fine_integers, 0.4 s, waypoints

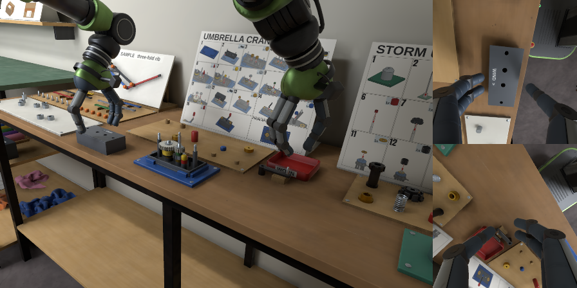R 451 -253 109, 0 0 -100, -82 58 0, 31, tips 0 -25 145, 12 23 146, -12 23 146. L 373 229 62, 0 0 -100, -100 1 0, 70, tips 0 44 146, 12 -42 147, -12 -43 147. Base. Camera -50 -405 302, 78 51 -37, 56 -83 5
45139,-25325,10948,14448,-27884,11,3118,0,-2482,14530,1151,2347,14627,-1152,2344,14628,37261,22874,6239,-22112,22292,39,6987,0,4438,14559,1151,-4248,14654,-1152,-4270,14673,0,0,0

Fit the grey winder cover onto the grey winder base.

45149,-25329,10944,14449,-27885,-6,3117,0,-2505,14527,1152,2336,14633,-1152,2336,14621,37548,22784,2931,-22015,22394,45,6992,0,4444,14553,1151,-4275,14658,-1152,-4225,14663,-14,3,1
